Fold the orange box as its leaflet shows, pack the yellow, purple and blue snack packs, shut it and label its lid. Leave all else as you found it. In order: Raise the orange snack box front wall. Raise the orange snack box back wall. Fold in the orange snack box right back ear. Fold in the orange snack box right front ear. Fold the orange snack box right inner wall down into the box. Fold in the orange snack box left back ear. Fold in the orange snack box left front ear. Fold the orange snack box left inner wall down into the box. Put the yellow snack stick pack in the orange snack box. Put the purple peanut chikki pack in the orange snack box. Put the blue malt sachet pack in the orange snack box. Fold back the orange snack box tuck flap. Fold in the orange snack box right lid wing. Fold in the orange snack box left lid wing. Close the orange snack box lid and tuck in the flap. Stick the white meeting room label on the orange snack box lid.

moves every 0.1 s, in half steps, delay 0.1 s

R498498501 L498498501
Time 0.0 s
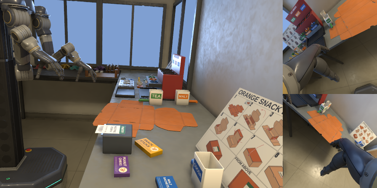C515 R385555516500600500599500514096t515488623i521606624m504606625r487607622l472604602e331559552 L408575602500600500401500485096t515512623i521394624m504394625r487393622l472396602e332556650

B501497497
B505489490
B510478481
B514466471
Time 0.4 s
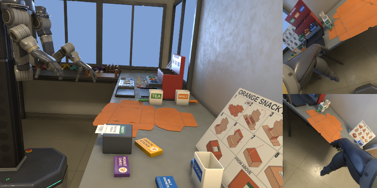C515 R384554510500600499599500511096t515488623i521606624m504606625r487607622l472604602e333559547 L410575596500600499401500488096t515512623i521394624m504394625r487393622l472396602e336556645

R503506491 B517457463
B520449457
B522444452
B523441449
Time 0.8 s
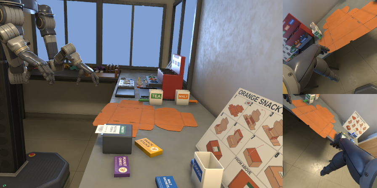C515 R384555479500600500600500499096t515488623i521606624m504606625r487607622l472604602e337559523 L421575560500600500400500501096t515512623i521394624m504394625r487393622l472396602e353556620

B523440448
B523441449
B521445452
B519451457
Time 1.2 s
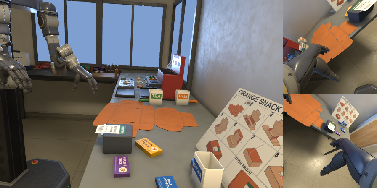C515 R377556442500600500599500483096t515488623i521606624m504606625r487607622l472604602e337559494 L426575518500600500401500517096t515512623i521394624m504394625r487393622l472396602e368556587

B517458464
B514467471
B509478480
B504489490
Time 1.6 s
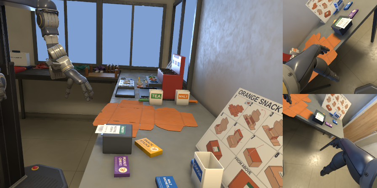C515 R370556422500600501597500474096t515488623i521606624m504606625r487607622l472604602e335559477 L426575492500600501403500526096t515512623i521394624m504394625r487393622l472396602e374556567

hold
hold
L499500504
hold
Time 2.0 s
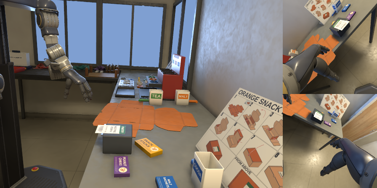C515 R370555423500600500597500474096t515488623i521606624m504606625r487607622l472604602e335559477 L426575493500600500403500526096t515512623i521394624m504394625r487393622l472396602e374556566

hold
hold
hold
hold
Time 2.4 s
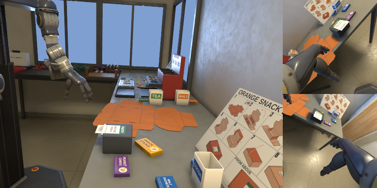C515 R370556421500600500597500474096t515488623i521606624m504606625r487607622l472604602e335559476 L426575492500600500403500526096t515512623i521394624m504394625r487393622l472396602e374556566

hold
R506498506 L503496510
R542492520501498502500 L523486541
R579484538501494502500 L546472578501498502500
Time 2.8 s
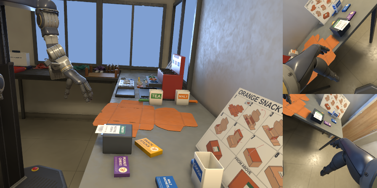C515 R371555422500600501597500474096t515488623i521606624m504606625r487607622l472604602e335559477 L426575493500600500404500526096t515512623i521394624m504394625r487393622l472396602e374556566

R597480549499494503500 L558466597501496502500
R601480552499494503500 L559466601501496502500
R600482550501494502500 L559466599501496502500
R597482549501494502500 L556466598
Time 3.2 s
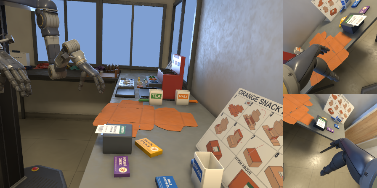C515 R393551432497600500598503479096t515488623i521606624m504606625r487607622l472604602e339558473 L439568514498600500403498524096t515512623i521394624m504394625r487393622l472396602e372557571

R597482547501494502500 L558466595501498502500
R599482548500494500500 L558466595501496502500
R599482548500492500500 L558466597501496502500
R597480549501492502500 L556466598501496502500
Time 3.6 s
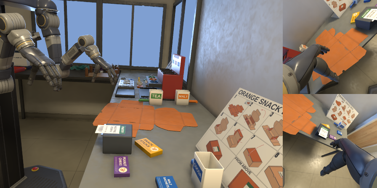C515 R415548442495600501598505483096t515488623i521606624m504606625r487607622l472604602e350556469 L452560534497600500402497521096t515512623i521394624m504394625r487393622l472396602e376557572

R597480549501494502500 L556466598
R597482549501494502500 L558466595501498502500
R597482547500494500500 L558466595501496502500
R599482546500494500500 L556466596
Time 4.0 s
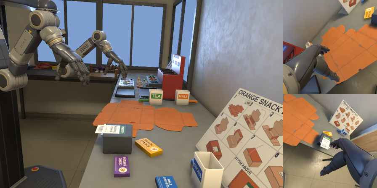C515 R437544453492600501599508489096t515488623i521606624m504606625r487607622l472604602e366550467 L465553555495600500402495520096t515512623i521394624m504394625r487393622l472396602e386554573

R597482547501494502500 L556466596503498501500
R597482547501494502500 L556466596503496501500
R599482546500494500500 L556464596501496502500
R599482546500494500500 L556464596
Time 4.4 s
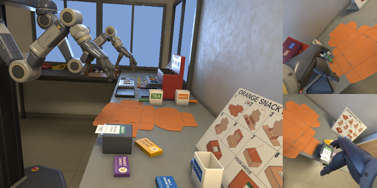C515 R462540464490599500599510494096t515488623i521606624m504606625r487607622l472604602e384537468 L480545579493600501402493517096t515512623i521394624m504394625r487393622l472396602e403545579

R596480545500494500500 L556466596500496500500
R596480545500492500500 L555466594
R596482545500492500500 L554466592503496501500
R591484540502494499500 L550468585
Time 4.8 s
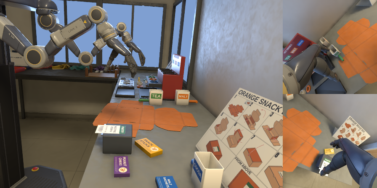C515 R484536475488599499599512499096t515488623i521606624m504606625r487607622l472604602e397521472 L493538600491600501401491515096t515512623i521394624m504394625r487393622l472396602e415533588

R556490524502498499500 L532478553500498500500
L510490518
R496498495
R494498494
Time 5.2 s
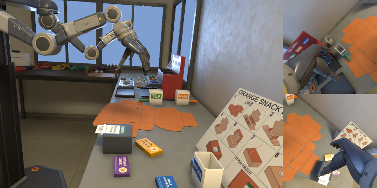C515 R492535478487599500599513500096t515488623i521606624m504606625r487607622l472604602e401513474 L498536608491600500401491514096t515512623i521394624m504394625r487393622l472396602e419527592

hold
hold
L497500499
R495498497
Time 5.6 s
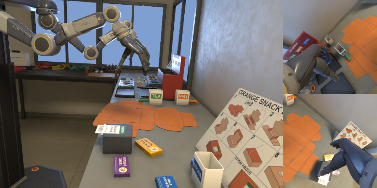C515 R492535478488599500599512500096t515488623i521606624m504606625r487607622l472604602e401513474 L497536607491600501401491514096t515512623i521394624m504394625r487393622l472396602e419527591

hold
hold
hold
hold
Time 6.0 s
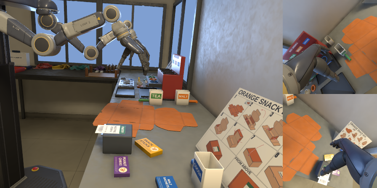C515 R491535478488599500599512500096t515488623i521606624m504606625r487607622l472604602e401513473 L497535607491600501401491514096t515512623i521394624m504394625r487393622l472396602e419527591

R497502499 L497500499
R496508499e503504501 L497506499e501508502
R496518499e503514501 L496516499e501518502
R496528499e503524501 L496526499e502528499
R497536499e502532499 L497534497e502536499
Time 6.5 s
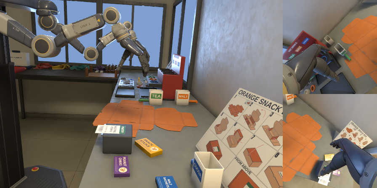C515 R491538478488599500599512500096t515488623i521606624m504606625r487607622l472604602e401517474 L497538607491600501401491514096t515512623i521394624m504394625r487393622l472396602e419531592

R497544499e502538499 L499544496e500542500
R497550499e500542500 L497550499e497546499
R496546499e500540500 L497546499e499542498
R496540499e502536499 L497538499e502538499
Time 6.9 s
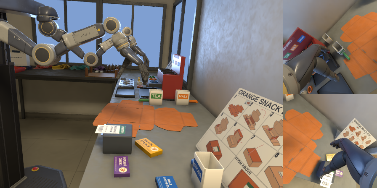C515 R491547478488599500599512500096t515488623i521606624m504606625r487607622l472604602e401525474 L497548607491600501401491514096t515512623i521394624m504394625r487393622l472396602e418539591

R497536497e502534499 L497536499e502538499
R497536497e502534499 L496534499e502538499
R497538499e502536499 L497536499e502538499
R496540499e502538499 L497538499e502540499
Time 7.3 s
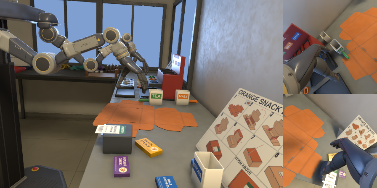C515 R491557478488599500599512500096t515488623i521606624m504606625r487607622l472604602e401536474 L497558607491600501401491514096t515512623i521394624m504394625r487393622l472396602e418550591

R496538499e503536501 L497538499e502540499
R497538499e503536501 L497538499e500540500
R497540499e502536499 L497540499e500540500
R497538499e502536499 L497538499e500540500
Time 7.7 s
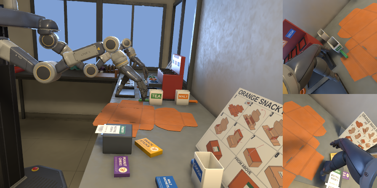C515 R491565478488599500599512500096t515488623i521606624m504606625r487607622l472604602e401543474 L497565607491600501401491514096t515512623i521394624m504394625r487393622l472396602e418557591

R497538497e502536499 L497536499e502540499
R496538499e502538499 L497538499e502540499
R496542499e502540499 L497540497e500542500
R497542499e502538499 L497540497e500542500
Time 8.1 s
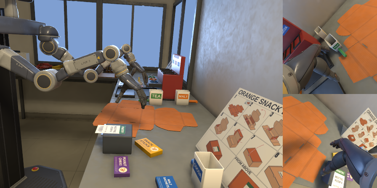C515 R491574478488599500599512500096t515488623i521606624m504606625r487607622l472604602e401552474 L497575607491600501401491514096t515512623i521394624m504394625r487393622l472396602e418566591

R497540499e502538499 L497540499e502540499
R497538499e502538499 L497538499e502540499
R497540499e502538499 L497538499e502540499
R497538499e503536501 L497536499e502538499
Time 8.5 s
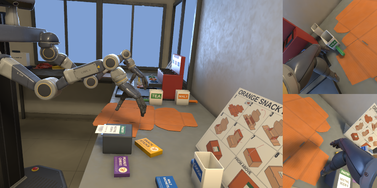C515 R491583478488599500599512500096t515488623i521606624m504606625r487607622l472604602e401561474 L497584607491600501401491514096t515512623i521394624m504394625r487393622l472396602e418575592

R497530497e504532501 L497530499e504534501
R496520499e504524499 L497520499e504526501
R496510499e502510499 Le504512499
hold
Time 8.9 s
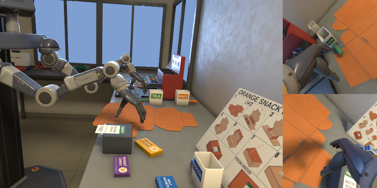C515 R491591478488599500599512500096t515488623i521606624m504606625r487607622l472604602e401569474 L497591607491600501401491514096t515512623i521394624m504394625r487393622l472396602e419583592

R497498499
hold
hold
R501518497 L503518497
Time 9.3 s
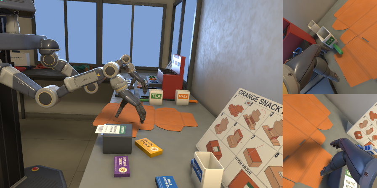C515 R491590478488599500599512500096t515488623i521606624m504606625r487607622l472604602e401569474 L497591607491600501401491514096t515512623i521394624m504394625r487393622l472396602e419583591

R505536496 L511536494502500499500
R505542496 L513542494
R505538496 L511536494
R501530497 L505530496
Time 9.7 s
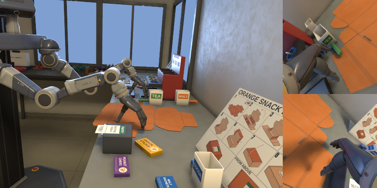C515 R493598477488599500599512500096t515488623i521606624m504606625r487607622l472604602e400570474 L500598606491600501401491514096t515512623i521394624m504394625r487393622l472396602e418585591

R497526499 L499526498
R497522499 L497522499
R497520499 L498518501
R497510499 L497510499
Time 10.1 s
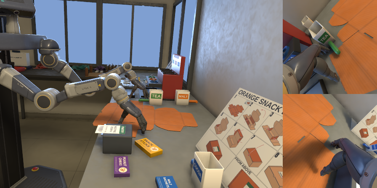C515 R493604477488599500599512500096t515488623i521606624m504606625r487607622l472604602e399573474 L500605606491600502401491514096t515512623i521394624m504394625r487393622l472396602e416588590

L497502499
L497502499
hold
R497504499
R497508499 L497506499
R497510499 L497510499
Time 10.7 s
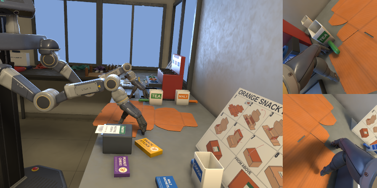C515 R493604477489599500599511500096t515488623i521606624m504606625r487607622l472604602e399573474 L500605606492600501401492514096t515512623i521394624m504394625r487393622l472396602e415588590

R497512499 L497510499
hold
Lm500500501
R496510499m500501501
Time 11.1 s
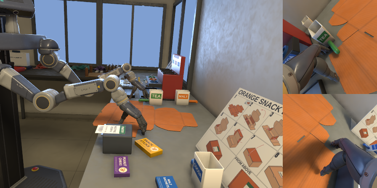C515 R493604477490599500599510500096t515488623i521606624m504606625r487607622l472604602e399574474 L500605606493600502401493514096t515512623i521394624m504394625r487393622l472396602e415588590

hold
hold
R487508500m500501501 L491508499
R477508501 L481508500
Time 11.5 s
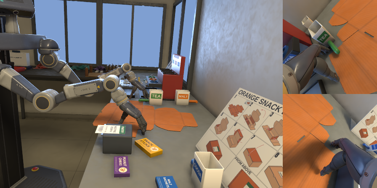C515 R493604477490600500600510500096t515488623i521606624m504606625r487607622l472604602e399574474 L500605606494600502401493514096t515512623i521394624m504394625r487393622l472396602e415588590

R466508500502498506500 L466506500
R458506499500496506500 L453506498499498504500
R450506495499494504500m500494501 L434504496499494504500m500506502
R448506494501492504500m500493501 L418504494500492506500m500507502
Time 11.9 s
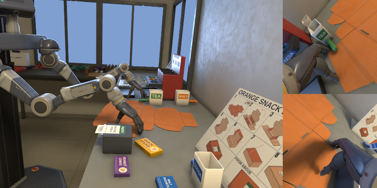C515 R488604477490599500599510501096t515488623i521606624m504612625r487607622l472604602e395580473 L495605606494600502401494513096t515512623i521394624m504389624r487393622l472396602e411592589

R446506494502492506500m500492501 L415504496500492506500m500508502
R446506496500492506500 L413506496499492504500
R446506496499492504500m500493502 L413506496499492504500m501508501
R448506496499492504500 L417506495500494506500
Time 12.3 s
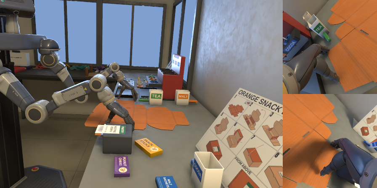C515 R477604476490599499599510507096t515488623i521606624m504608625r487607622l472604602e389588472 L478605605494600501400494507096t515512623i521394624m504391625r487393622l472396602e401601587

R465502496 L437504495500496506500
R485494499502496506500 L461498498500496506500m500506501
R500474500m500495501 L485482500i500501500
R508448499m500497500 L503460501m500503501
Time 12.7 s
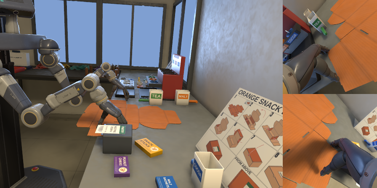C515 R470604476489599499599511511096t515488623i521606624m504604626r487607622l472604602e386591472 L465605605493600501400493503096t515512623i521394624m504396625r487393622l472396602e394605585

R502424499500500500500m500503499 L504432499m500497500
R490412503m500505499 L497416497i500499500m500495499
R478424509502496493500 L497424490499504498500e545464521
R469444516505490488500 L501440483499508498500e519472561
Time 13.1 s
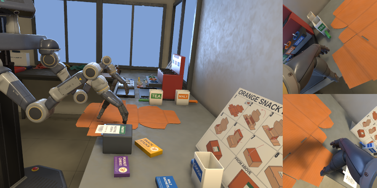C515 R471589476488599499599512511096t515488623i521606624m504604626r487607622l472604602e392584471 L466592605491600501400491503096t515512623i521394624m504396626r487393622l472396602e403599588

R462456520506486487500 L504450473499512498500e504470591
R441460538509478476500 L510458451497524499500e509468567
R417464556516468464500 L518462425497536499500e524468522
R400472563520462456500 L527468401499546496500e534472489
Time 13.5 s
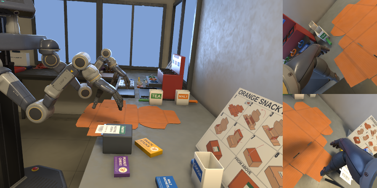C515 R460578484505600504596494526096t515488623i521606624m504606625r487607622l472604602e386591473 L468580596493600502402493518096t515512623i521394624m504394625r487393622l472396602e408591602

R393480568521458453500 L533476385498552492500
R393484572521456453500 L535480380498556492500
R402486567520460456500 L534482384498556494500
R437490541512476473500 L534484384498556494500
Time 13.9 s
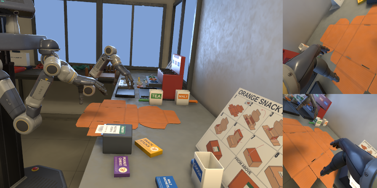C515 R442573498531592522579462547096t515488623i521606624m504606625r487607622l472604602e371603476 L474575575497600503414496550096t515512623i521394624m504394625r487393622l472396602e415587597

R477496514 L536484383498554492500
R498500501502498499500 L536484383498554492500
L533484393498552494500
L519490433498532494500
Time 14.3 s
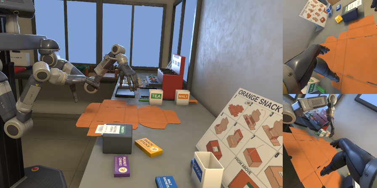C515 R434572504540587530568450553096t515488623i521606624m504606625r487607622l472604602e362608477 L482572549502600502441499581096t515512623i521394624m504394625r487393622l472396602e423578588

L505496477497510497500
hold
hold
hold
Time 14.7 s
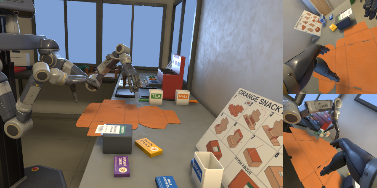C515 R434572503540587530568450553096t515488623i521606624m504606625r487607622l472604602e362608476 L485571541504600500454501589096t515512623i521394624m504394625r487393622l472396602e425575584

hold
B496502495
B485507482
B472513466
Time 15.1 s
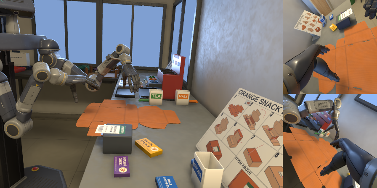C515 R434572503540587530569450552096t515488623i521606624m504606625r487607622l472604602e359608477 L485571540504600500454501589096t515512623i521394624m504394625r487393622l472396602e424575584

B465516458
B467514462
B480509476
hold
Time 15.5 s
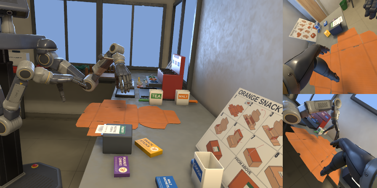C515 R416571502544586525574450544096t515488623i521606624m504606625r487607622l472604602e342608484 L471570533505600500465502594096t515512623i521394624m504394625r487393622l472396602e418575582

hold
hold
hold
hold
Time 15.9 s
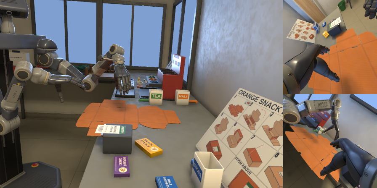C515 R419572500543587525575450543096t515488623i521606624m504606625r487607622l472604602e343608483 L474572531503600500465501594096t515512623i521394624m504394625r487393622l472396602e419575582

hold
hold
hold
hold
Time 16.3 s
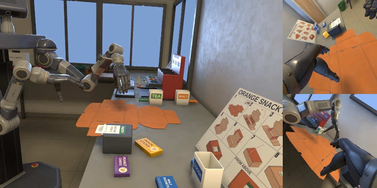C515 R417572501543587525575450544096t515488623i521606624m504606625r487607622l472604602e343608483 L473571531504600500465502594096t515512623i521394624m504394625r487393622l472396602e419575582

hold
R483544507507494489500t500505501i500495501m500495500r500495500l500497502 L498526501t500492501i500508501m500509500r500508500l500506503
R471590514514488479500 L500554500t500496501i500504501m500501500r500506500l500504502
R464606513517488476500t500505501i500494501m500495500r500495500l500497502 L499564498t500483504i500509503m500507501r500508500l500506503
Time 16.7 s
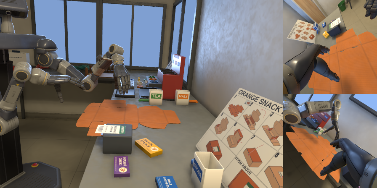C515 R416578502547583530571445544096t515491624i521603625m504604625r488604622l472603603e326613486 L473575531504600500465501594094t515508624i521399625m504399625r488398622l472399604e417579582

R464604513517490476500t500503501i500498501m500501500r500496500l500497502 L499562498t500494500i500505500m500505500l500501501
R467608515517490476500t500509502i500495501m500499500 L500564500t500497500i500504500m500504500r500505500l500503502
R469610514515490476500t500502500i500499500m500497500 L500564500t500503498m500503499l500501500
R473604515512490479500t500507501i500497500m500497500 L502564499t500498500i500501500m500502500l500502501
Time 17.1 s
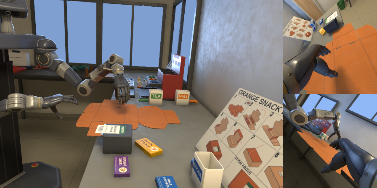C515 R410598506557571542557429542090t515495625i521599626m504602625r488599622l472599605e301614490 L473587531504600500465501594080t515500625i521405626m504403625r488403622l472402606e413585583

R481594519511492482500t500516501i500493501m500495500 L502558499t501482501i500509501m500507500
R492580521506496487500t500497499i500501499m500499500 L500536500t500495500i500502500m500502500
R502568525503498495500 Lt500505499i500498499m500499500
R515554533
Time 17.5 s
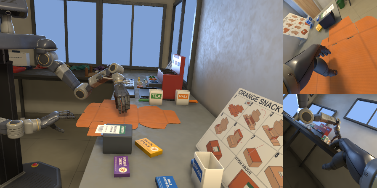C515 R406619510563559551546420538074t515507626i521593627m504597625r488599622l472599605e291611491 L474599531504600500465501594066t516490626i521410626m504408625r488405622l472403606e408590584

R525540545i500502500m500501500
R535526552
R540514554
R524506536
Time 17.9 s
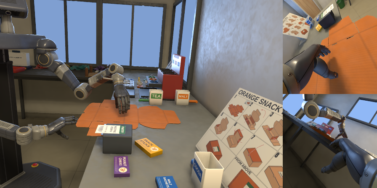C515 R412629519562559551545419538088t515496624i521598625m504598625r488599622l472599605e295612489 L474599531504600500465501594080t515501624i521405625m504405625r488405622l472404606e408590584

R506500513
hold
hold
hold
